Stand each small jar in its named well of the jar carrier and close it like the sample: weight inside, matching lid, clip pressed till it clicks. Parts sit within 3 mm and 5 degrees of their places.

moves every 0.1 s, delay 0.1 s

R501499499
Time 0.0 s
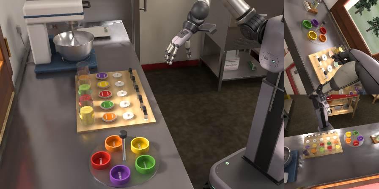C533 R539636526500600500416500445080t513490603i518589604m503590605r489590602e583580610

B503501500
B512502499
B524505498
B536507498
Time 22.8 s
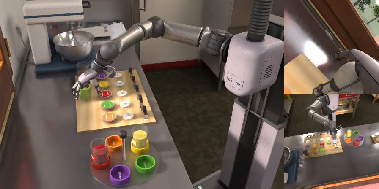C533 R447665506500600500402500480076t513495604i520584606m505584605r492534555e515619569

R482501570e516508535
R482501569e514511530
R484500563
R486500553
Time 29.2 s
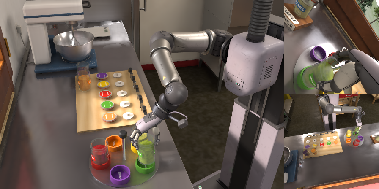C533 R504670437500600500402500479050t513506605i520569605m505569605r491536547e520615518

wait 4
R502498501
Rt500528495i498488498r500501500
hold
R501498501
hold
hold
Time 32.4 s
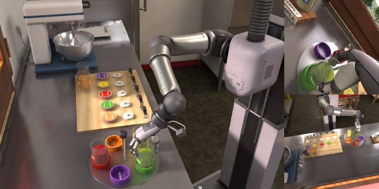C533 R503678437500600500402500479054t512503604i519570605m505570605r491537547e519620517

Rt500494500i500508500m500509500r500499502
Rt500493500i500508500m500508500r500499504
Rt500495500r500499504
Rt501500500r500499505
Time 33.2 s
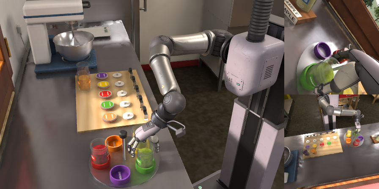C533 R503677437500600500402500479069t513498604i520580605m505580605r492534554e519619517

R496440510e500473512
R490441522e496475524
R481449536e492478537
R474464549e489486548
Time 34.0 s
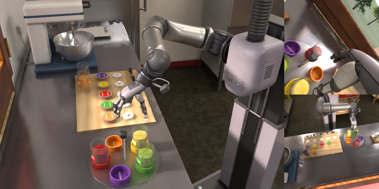C533 R490652460500600499402500479076t513495604i520584605m505584605r492534555e515608539

R467507563
R466508563
R466508563e508514555
R466508562e510517551
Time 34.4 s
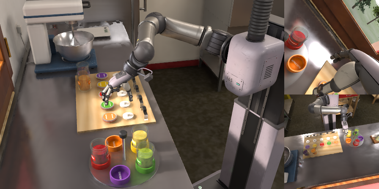C533 R478654481500600500402500480076t513495604i520584605m505584605r492534555e514611559

R467508562
R467508562
R467508563
R466507563
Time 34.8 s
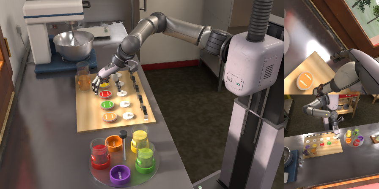C533 R466657502500600500402500480076t513495604i520584605m505584605r492534555e518616576

R466507563
R466507562
R466507562
R466508562
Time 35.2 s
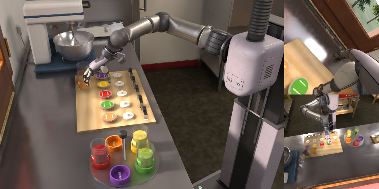C533 R454660523500600500402500480076t513495604i520584605m505584605r492534555e523619587

R466508563
R466508563
R466508563e503508505
R468507559
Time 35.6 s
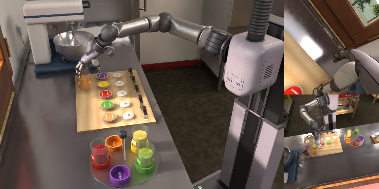C533 R442663544500600500402500480076t513495604i520584605m505584605r492534555e527622592

R472506553
R479504539
R489501523
R496500509
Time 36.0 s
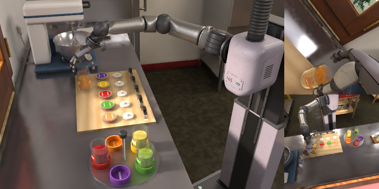C533 R433665561500600500402500480076t513495604i520584605m505584605r492534555e526623591

hold
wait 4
R501498498
hold
hold
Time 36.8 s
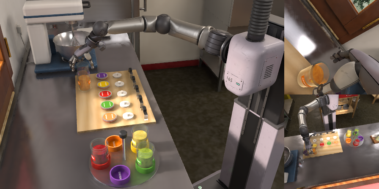C533 R432665562500600500402500480076t513495604i520584605m505584605r492534555e526623591

hold
R501509499
R501518499
R501525499
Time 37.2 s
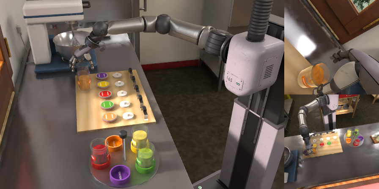C533 R432667562500600500402500480076t513495604i520584605m505584605r492534555e526623591

R501526499t500503500i500496500m500496500
R501521499t500508501i500496501
R501514499t500503500i500497500m500497500
R501508500t500509501i500496500m500496500r500500499
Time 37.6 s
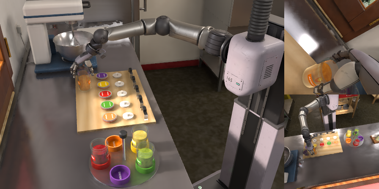C533 R432675562500600500402500480068t513500605i520581606m505580605r492534555e526625591

R501503500t500498500i500500499m500499500r500500501
Rm500501500r500500501
Rt500501499i500497500m500496500
Rt500509499i500487500m500488500
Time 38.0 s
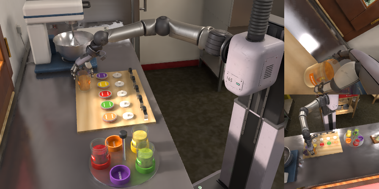C533 R432676562500600500402500480067t513500605i520580605m505579605r492534556e526626590

hold
Rt500501500i500499500m500499500r500500499
Rt500511500i500497500m500497499r500500498
Rt501523498i499492500m500491498r500500497
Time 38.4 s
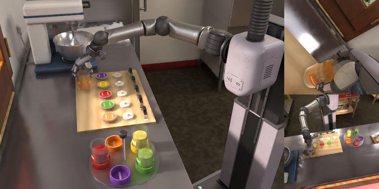C533 R432676562500600500402500480054t513505604i520571605m505572605r492534556e526626590

R502497498t502530495i499486499m500487497
R504488491m500487497r500500498
R508478480t502529494i499484498m500484497r500500498
R516474463r500500498
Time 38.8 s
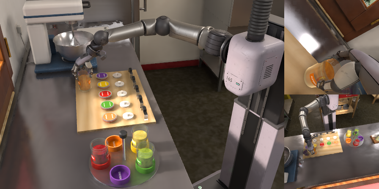C533 R432675560500600500402500480050t513509605i520571605m505572605r492534553e526625591

R523477449r500500498
R527485440r500500498e497496496
R528490436e494498492
R529494435r500501498
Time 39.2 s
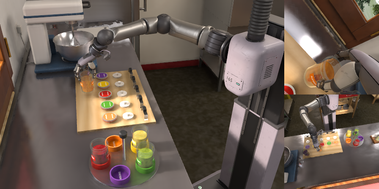C533 R440668544500600500402500480050t513509605i520571605m506572605r492534550e526623591

R529496434
R529498435
R529499434i498484498r500501498
R529500435
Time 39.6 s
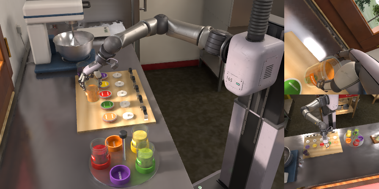C533 R449668522500600500402500480050t513509605i520571605m506572605r492535548e522622586

R529500435e484494467
R530501435e484497464
R530501435
R529500435
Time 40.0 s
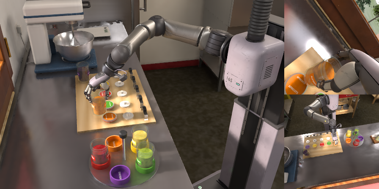C533 R459669501500600500402500480050t513509605i520571605m506572605r492535547e517620575

R529501435
R529501435
R529501436e493499448
R527500442
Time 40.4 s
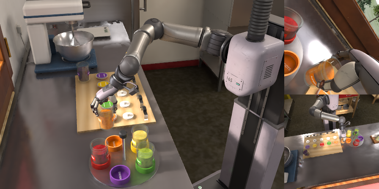C533 R468669479500600500402500480050t513509605i520571605m506572605r492535547e513617559

R523500451
R516499467
hold
hold
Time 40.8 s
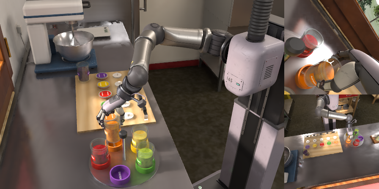C533 R475670464500600500402500480050t513509605i520571605m506571605r492535547e512617544

hold
hold
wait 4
R502501501
R502504501
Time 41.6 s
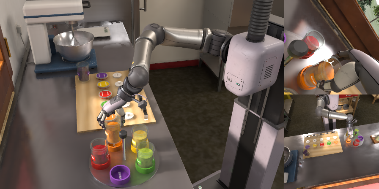C533 R475670463500600500402500480050t513509605i520571605m506571605r492535547e512617543

R502510501
R502515500
R502517500
R502516499
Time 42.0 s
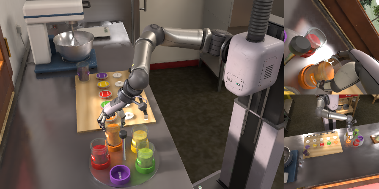C533 R475673464500600500402500480050t513509605i520571605m506571605r492535547e512618543

R502511500
hold
R502500500
hold
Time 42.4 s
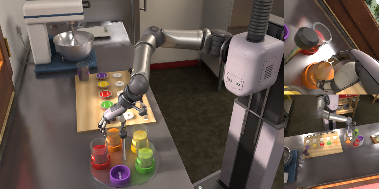C533 R475678464500600500402500480050t513509605i520571605m506571605r492535547e512620543

hold
Rt501515499i499492500m500492499
Rt500501500i500500501m500499500
Rt500499500i500501500m500501500
Rt500498500i500502500m500503500
Rt500497500i500504500m500504500
Rt500491500i500508500m500508500r500499502
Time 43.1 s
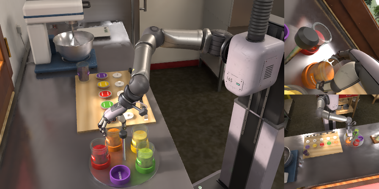C533 R476678464500600500402500480054t513506605i520573606m506574605r492535547e512620543

R501500499m500506500r500499504
Rt500495500m500503500r500499504
R501490499i500501500r500499505
R501472500r500499505e501492503
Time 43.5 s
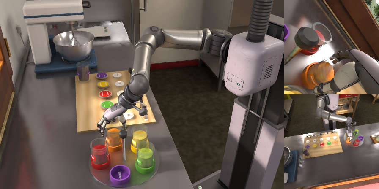C533 R475678464500600500402500480070t513498605i520580606m506580606r492534550e512620542

R498461509t500497500i500503500m500503500r500500504
R492463526
R485472544
R479483558e504498551
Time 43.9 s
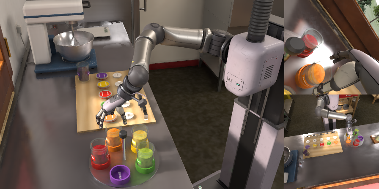C533 R474668466500600500402500480075t513495605i520583606m506582606r492534555e512617546

R476490565e507503556
R475495567e510506555
R475497568e513508553
R476499568
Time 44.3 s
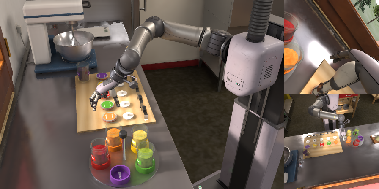C533 R466664487500600500402500480076t513495605i520584606m506583606r492534555e514616564

R476499568
R475500568
R475500568
R475500568
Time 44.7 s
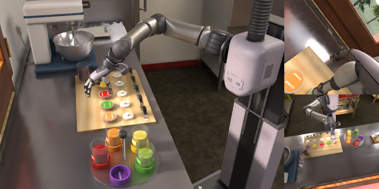C533 R457664509500600500402500480076t513495605i520584606m506583606r492534555e519619580

R475501568
R475500568
R475500568
R475500569
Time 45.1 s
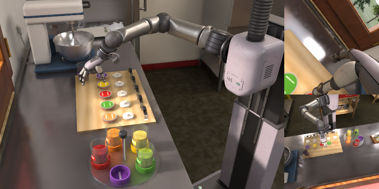C533 R448664532500600500402500480076t513495605i520584606m506583606r492534555e525622590

R475501569
R474500568
R475500568e500506502
R475500568
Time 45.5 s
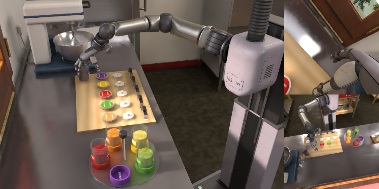C533 R439665555500600500402500480076t513495605i520584606m506583606r492534555e529623594

R477501564
R479500557
R484499542
R491499525
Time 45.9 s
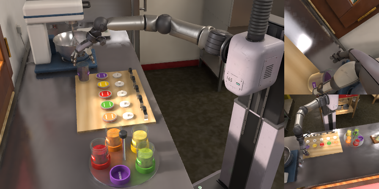C533 R430665577500600500402500480076t513495605i520584606m506583606r492534555e527624592

hold
hold
hold
hold
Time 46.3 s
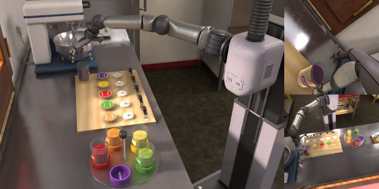C533 R428665584500600500402500480076t513495605i520584606m506583606r492534555e525624589

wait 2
R501508499
R501518498
R501525498
R501526499t500503500i500497500m500497500
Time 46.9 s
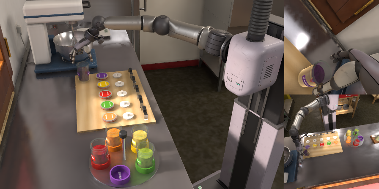C533 R428668583500600500402500480076t513495605i520584606m506583606r492534555e525625589

R502521499t500504501i500499500m500499500
R502514499t500513502i499495501m500494500r500500498
R501507499t500501500i500501500m500499500r500499500
Rt500510501i499495501m500494500r500500499
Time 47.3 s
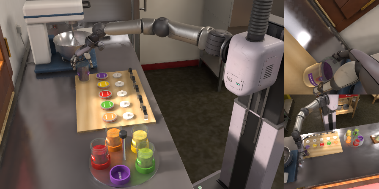C533 R428675583500600500402500480068t513500606i520581606m506581606r492534555e525627589

Rt500519500i499491501m500490500r500500498
Rt500522499i499489501m499489499
Rt501519498i500491500m499492499r500500498
R502498498t501519498i500491500m500491499r500500498
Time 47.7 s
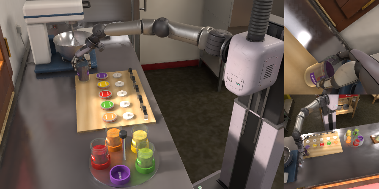C533 R428676583500600500402500480053t513509606i519576607m505574606r492534553e524627589

R505488489t501521496i500489499m500488498r500500498
R509478477t501521496i499489499r500500498
R514471459t501521496i499489499m500487498r500500498
R519471446t501524495i499488499m500485497r500500498
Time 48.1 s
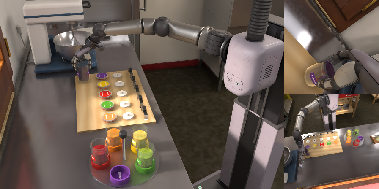C533 R429674581500600500402500480051t513510606i520573606m505574605r492534551e526626591

R522474438t501525494i499487499m500485497r500501498
R523478435
R524480434e498498498
R524480433
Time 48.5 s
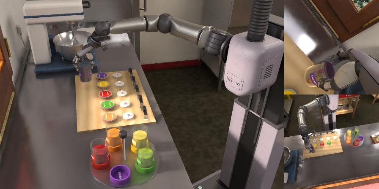C533 R435666562500600500402500480050t513510605i520572606m505573605r492535548e528623593

R524481434r500501499
R524482434
R524483433
R524483433
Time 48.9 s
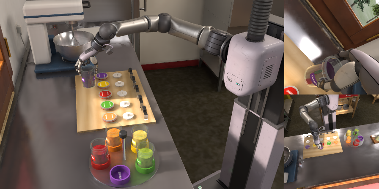C533 R443660540500600500402500480050t513510605i520572606m505573605r492536547e526622590

R524483433
R524483433
R524483433e483488464
R524484433
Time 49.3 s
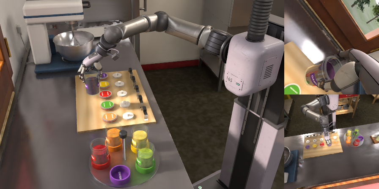C533 R451655517500600500402500480050t513510605i520572606m505573605r492536547e521617582

R524484433
R524484433
R524483433
R525484434e493487449
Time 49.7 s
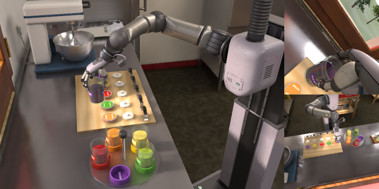C533 R458650495500600500402500480050t513510605i520572606m505573605r492536547e516612568

R525484434e496489447
R525484433e499491444
R524484433
R525484433
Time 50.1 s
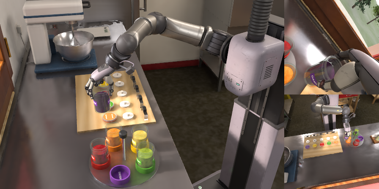C533 R466645473500600500402500480050t513510605i520572606m505573605r492536547e514608550

R525485434
R525485434e518496436
R525491434e522503433
R524501435
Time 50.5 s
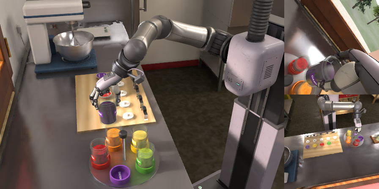C533 R474640451500600500402500480050t513510605i520572606m505573605r492536547e518605529

R522519443
R518538453
R513553468
R508561479
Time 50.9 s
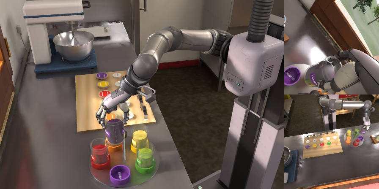C533 R481645431500600501402500480050t513510605i520572606m505573605r492536547e527609508

R505560489e500530491
R504552494e498528495
R503534498
hold
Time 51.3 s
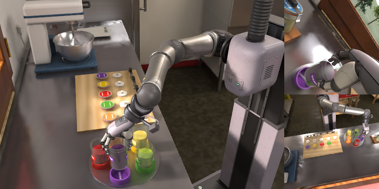C533 R483665425500600500402500480050t513510605i520572606m505573605r492536547e528619503

hold
hold
hold
hold
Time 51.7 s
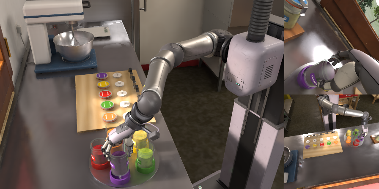C533 R483670425500600500402500480050t513510605i520572606m505573605r492536547e528621503

hold
hold
R501498501
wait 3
R501501500
R501505500
R501511500
R501516501
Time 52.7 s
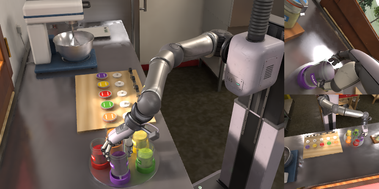C533 R483671425500600500402500480050t513510605i520572606m505573605r492536547e528621503

R501518501
R502516501
R502510500
R502505500
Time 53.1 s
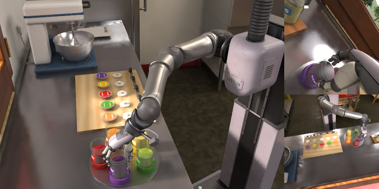C533 R483677425500600500402500480050t513510605i520572606m505573605r492536547e528624503

hold
hold
Rt502519497i499491499m500489498
Rt501507500i500497500m500496500
